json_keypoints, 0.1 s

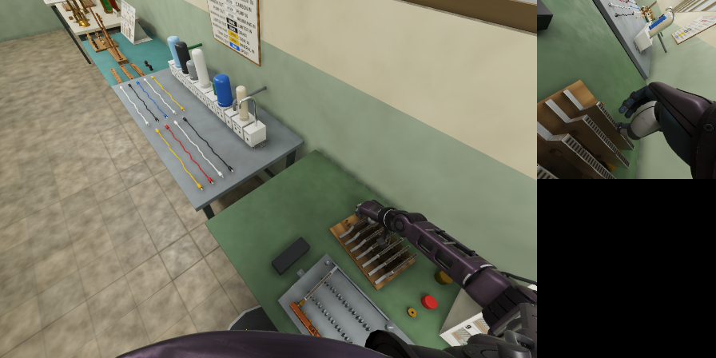R 481 -321 100, 19 -17 -97, 78 63 4, 15, tips 12 25 104, 20 53 105, 5 54 105, -9 34 55, -18 32 50. Base. Camera 124 1 794, 59 4 -81, 6 -100 0
{"arm": {"points": [458.8, -301.3, 216.5, 467.7, -332.2, 99.6, 495.3, -310.0, 101.1], "thumb": [12.4, 25.3, 104.3], "index": [20.0, 53.2, 105.1], "middle": [5.2, 53.6, 105.1], "ring": [-8.5, 34.1, 55.1], "little": [-18.1, 32.4, 50.2]}, "base": [0.0, 0.0, 0.000]}

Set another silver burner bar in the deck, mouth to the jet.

{"arm": {"points": [472.2, -315.1, 215.4, 469.8, -342.6, 97.3, 499.3, -323.3, 97.5], "thumb": [12.4, 25.1, 104.3], "index": [19.1, 52.7, 105.1], "middle": [5.2, 53.8, 105.2], "ring": [-8.6, 34.2, 55.0], "little": [-17.6, 32.3, 50.5]}}
